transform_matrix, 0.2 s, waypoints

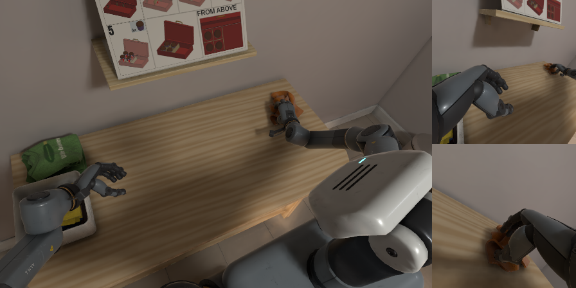R 663 -508 806, 52 -24 -82, 73 -37 57, 43, tips 17 17 124, 26 76 125, 6 77 125, -15 77 121. L 493 226 1014, -16 -69 -71, -97 23 0, 35, tips 16 -21 124, 26 -73 125, 6 -73 125, -15 -73 121. Base. Camera 66 227 1757, 48 -34 -81, -46 -88 10
right matrix: 0.440 0.733 0.520 0.663 0.898 -0.367 -0.243 -0.508 0.013 0.573 -0.819 0.806; gripper: 0.043; thumb: 0.017 0.017 0.124; index: 0.026 0.076 0.125; middle: 0.006 0.077 0.125; ring: -0.015 0.077 0.121
left matrix: -0.163 -0.974 -0.159 0.493 -0.689 0.228 -0.688 0.226 0.706 -0.002 -0.708 1.014; gripper: 0.035; thumb: 0.016 -0.021 0.124; index: 0.026 -0.073 0.125; middle: 0.006 -0.073 0.125; ring: -0.015 -0.073 0.121
base: 0.000 0.000 0.000

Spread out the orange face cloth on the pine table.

right matrix: 0.441 0.732 0.520 0.670 0.898 -0.367 -0.244 -0.511 0.012 0.574 -0.819 0.805; gripper: 0.044; thumb: 0.018 0.016 0.124; middle: 0.006 0.076 0.125; ring: -0.015 0.076 0.121
left index: 0.026 -0.072 0.125; ring: -0.015 -0.074 0.121
